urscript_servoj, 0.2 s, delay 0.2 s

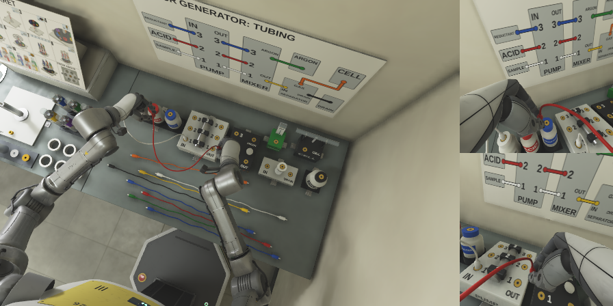R joints 16 12 -39 95 0 -53 58, 626 -26 130, 12 39 -91, 99 -3 12, 0, tips 17 39 134, 18 61 136, 7 48 68, -11 47 60. L joints 14 33 -20 115 27 -64 47, 629 232 246, 13 -39 -91, -99 -6 -12, 0, tips 17 -39 135, 17 -61 136, 7 -49 68, -11 -47 60. Torso joints 922. Base. Camera 372 -164 1231, 22 8 -97, 35 -94 0
servoj([0.2829, 0.2157, -0.6733, 1.6614, -0.0005, -0.9336, 1.0076]) # right
rq_move(255) # right
set_thumb([0.017, 0.039, 0.134]) # right
set_index([0.018, 0.061, 0.136]) # right
set_middle([0.007, 0.048, 0.068]) # right
set_ring([-0.011, 0.047, 0.060]) # right
servoj([0.2366, 0.5795, -0.3464, 2.0149, 0.4631, -1.1197, 0.8209]) # left
rq_move(255) # left
set_thumb([0.017, -0.039, 0.135]) # left
set_index([0.017, -0.061, 0.136]) # left
set_middle([0.007, -0.049, 0.068]) # left
set_ring([-0.011, -0.047, 0.060]) # left
set_torso([0.922])
set_base([0.000, 0.000, 0.0000])

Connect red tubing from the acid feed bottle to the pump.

servoj([0.4428, 0.1467, -0.8049, 1.4299, 0.0122, -0.7818, 1.3394]) # right
set_thumb([0.021, 0.063, 0.124]) # right
set_index([0.022, 0.036, 0.125]) # right
servoj([0.2652, 0.6095, -0.2357, 1.8631, 0.7140, -1.0138, 0.7975]) # left
set_thumb([0.020, -0.058, 0.128]) # left
set_index([0.021, -0.044, 0.129]) # left
set_middle([0.007, -0.048, 0.068]) # left
set_ring([-0.011, -0.046, 0.060]) # left
set_base([0.000, 0.000, 0.0003])
